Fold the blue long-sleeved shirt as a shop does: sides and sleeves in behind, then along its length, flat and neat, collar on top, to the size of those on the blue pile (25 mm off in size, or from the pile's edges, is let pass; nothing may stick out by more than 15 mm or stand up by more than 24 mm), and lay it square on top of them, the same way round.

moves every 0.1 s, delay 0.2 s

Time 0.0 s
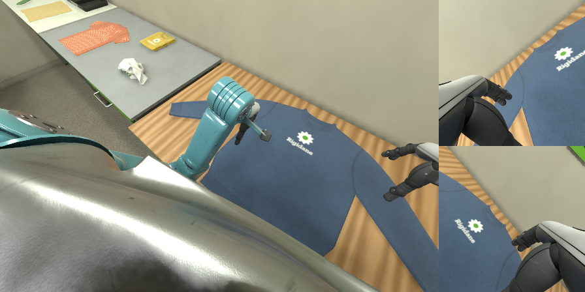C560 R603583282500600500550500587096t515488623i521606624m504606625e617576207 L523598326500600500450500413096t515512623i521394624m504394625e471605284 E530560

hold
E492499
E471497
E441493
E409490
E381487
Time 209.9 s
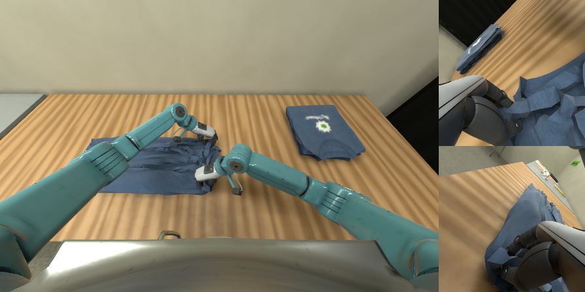C555 R489641307497600500400497508001t517541623i526557625m504557624e579597277 L488641355503600500401503490000t516457621i521441624m504441624e429580296 E500555

R498489500 L499488501
R497488500500501499500 L498488501499499500500
R498488500500502499500 L498488500499498500500
R498489500500502499500 L498488500500498500500
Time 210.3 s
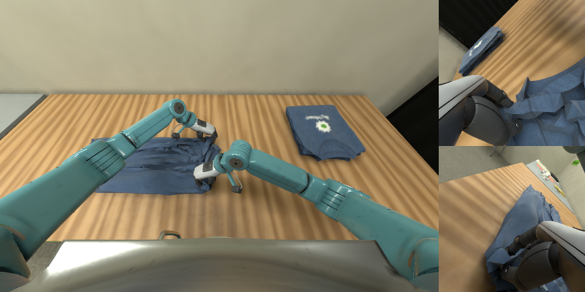C555 R488637306498600500400498508000t517542623i526557625m504556624e578596278 L488637355502600501400502491000t516457621i521441624m504441624e427579296 E500555

R497489499 L498488500
R497489499500501499500 L497489501500498500500
R497489500500502499500 L497489501500498499500
R496488500500502499500 L497488501500498499500
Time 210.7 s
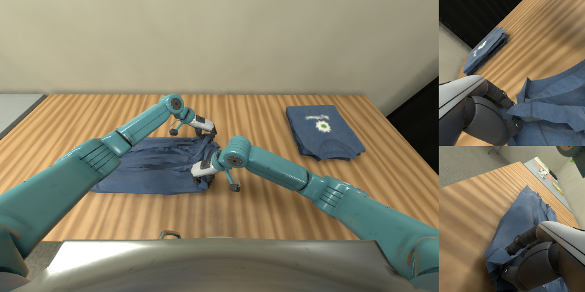C555 R487632306499600500401499511000t517542623i526557625m504556624e577595280 L487631355502600500401502489000t516457621i521441624m504441624e424578296 E500555

R496489500500502499500 L496488500500498500500
R496489500500502499500 L496490500
R497492500 L497492501500499500500
R498494500 L498494501
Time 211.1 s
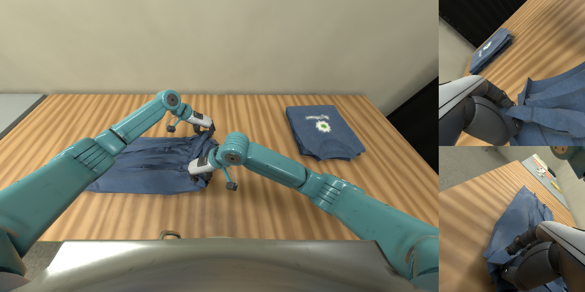C555 R486627306500600500401501513000t517542623i526557625m504556624e575594282 L486626356502600500401502485000t516457621i521441624m504441624e421577296 E500555

R499497500
L500499500
hold
hold
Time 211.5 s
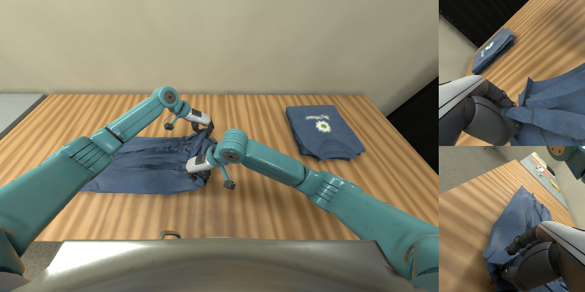C555 R485624306501600500401501514000t517542623i526557625m504556624e574594283 L485624356502600500401502484000t516457621i521441624m504441624e420576296 E500555

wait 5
R499495500499501499500 L499495500500499499500
R497490500499502499500 L497490501500498499500
R494484500500502499500 L494485501501497498500
R492481499500502498500 L493481501501496497500
R490479500500502498500 L491480500500496497500
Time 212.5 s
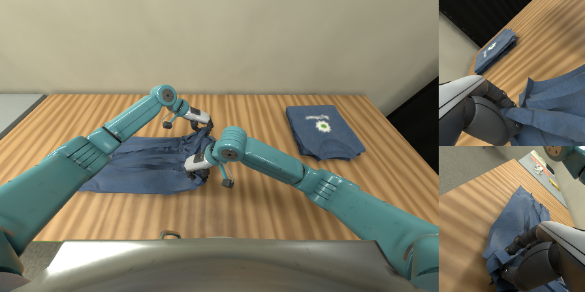C555 R484622306502600499401502516000t517542623i526557625m504556624e573593284 L484621356504600500402504483000t516457621i521441624m504441624e419575296 E500555

R489480500500503498500 L490480500500497497500
R489480500500503498500 L489480501501497497500
R488481500499503498500 L489481501501497497500
R487482500499503498500 L488482501500497498500
